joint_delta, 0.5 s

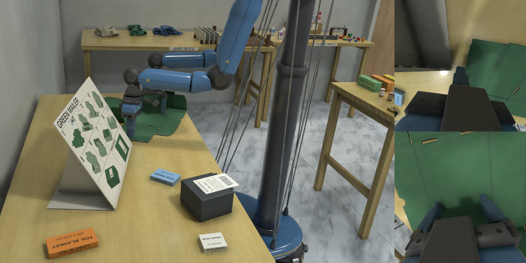R joints -19 10 77 14 -83 -72, 471 -22 18, 0 26 -97, 100 -1 0, 94. L joints 7 6 87 -7 -92 -8, 473 288 35, 1 12 -99, -2 -99 -12, 0. Torso joints 750. Base. Camera 55 1596 671, 11 -91 -41, -99 -15 6

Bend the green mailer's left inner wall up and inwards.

R500499480498519495501 L503504462488529500501 T499 B500500500
